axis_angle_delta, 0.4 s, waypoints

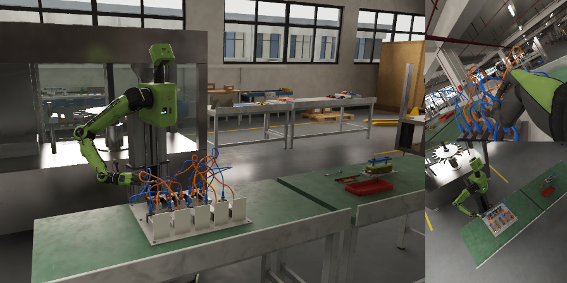R 282 -231 1012, 37 89 -26, 90 -28 34, 0, tips 17 37 106, 19 56 108, 7 45 62, -10 43 56. Base. Camera 1766 -1035 1629, -74 62 -24, 64 77 1

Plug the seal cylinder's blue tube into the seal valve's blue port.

position: 1.8 1.6 -2.2; rotation: 0.34 0.49 -0.80 13.1; gripper: 0.1; thumb: 0.4 2.3 -1.6; index: 0.7 -2.5 -2.1; middle: 0.0 0.0 0.0; ring: 0.0 0.0 0.0
base: 0.0 0.0 0.0
